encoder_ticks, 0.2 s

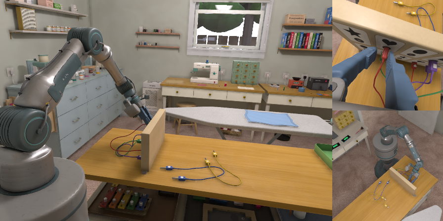R joints 33 47 87 -47 51 -65, 494 -472 922, -25 -52 -81, -90 43 0, 28. Torso joints 184. Base. Camera -684 -257 1382, 92 -24 -30, -24 -97 4
2425,2585,3033,1510,2634,1303,28,184,0,0,2048

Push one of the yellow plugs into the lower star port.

2422,2553,3042,1535,2642,1294,28,184,0,0,2048
